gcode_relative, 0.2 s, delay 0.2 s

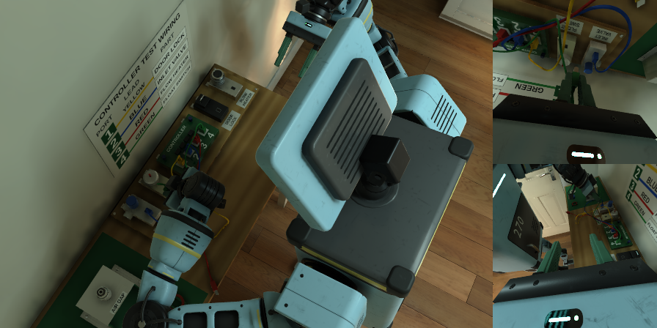R 323 -236 363, 0 85 -52, 100 0 -1, 55. L 461 135 168, 58 0 -82, -1 100 -1, 13. Base. Camera 73 425 1421, 19 -34 -92, -87 -50 1

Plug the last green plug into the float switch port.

T2 G91 G1 X12.3 Y-3.7 Z-29.7 A0.0 B0.0 C0.0 S0.2
